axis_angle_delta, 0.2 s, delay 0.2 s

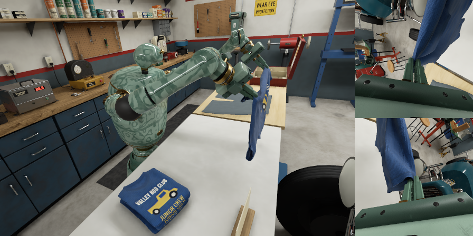R 726 -182 405, 61 50 -61, 71 -1 70, 3. L 728 231 410, 70 -1 -71, -71 0 -70, 5. Base. Camera 790 -806 631, -46 77 -45, 88 47 -8

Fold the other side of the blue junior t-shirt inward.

right position: 0.3 -0.1 0.4; rotation: -0.69 -0.54 0.48 1.0; gripper: 0.0
left position: 0.3 0.1 0.3; rotation: 0.49 -0.87 0.01 1.0; gripper: 0.0
base: 0.0 0.0 0.0
